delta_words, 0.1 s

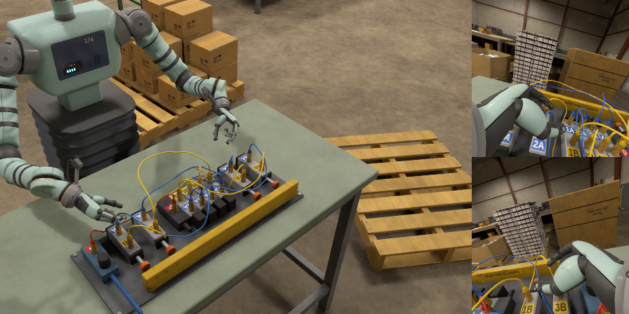R -292 866 832, 79 51 34, 40 -1 -91, 19, tips 13 17 105, 13 61 105, 5 37 63. L -27 868 1163, -34 50 -79, -92 0 39, 19, tips 13 -17 104, 13 -61 105, 5 -37 62. Base. Camera 1036, 1 63 78, 100 -2 0

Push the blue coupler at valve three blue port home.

R down 1 open 1t500500500i500500500m500500500 L right 1 up 4 near 8 cw 1 close 2t500498500i500503500m500500500 B500500500
